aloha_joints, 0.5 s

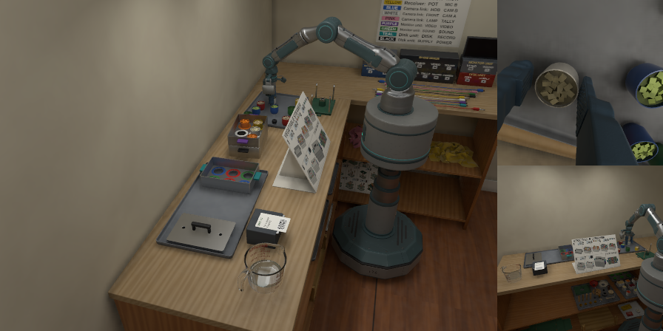R joints 12 60 69 0 51 -17, 707 -143 32, -1 0 -100, -9 100 0, 58. Torso joints 252. Base. Camera 154 1964 1116, 26 -77 -58, -95 -30 -3
[0.207, 1.048, 1.197, -0.004, 0.897, -0.290, 0.65, 0.252, 0.000, 0.000, 0.000]

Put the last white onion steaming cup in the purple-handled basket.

[0.207, 1.050, 1.195, -0.004, 0.898, -0.291, 0.46, 0.252, 0.000, 0.000, 0.000]
